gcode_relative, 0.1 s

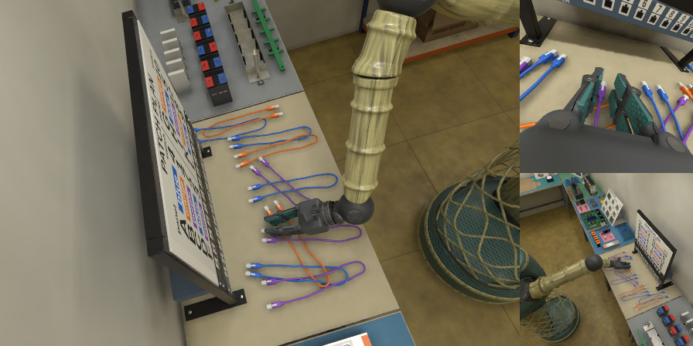R 909 -263 854, 83 -37 -42, -40 -92 0, 22. Base. Camera 981 39 1757, -11 -46 -88, -89 43 -12

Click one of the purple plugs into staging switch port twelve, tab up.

G91 G1 X0.0 Y0.0 Z0.0 A0.0 B0.0 C0.0 S0.0
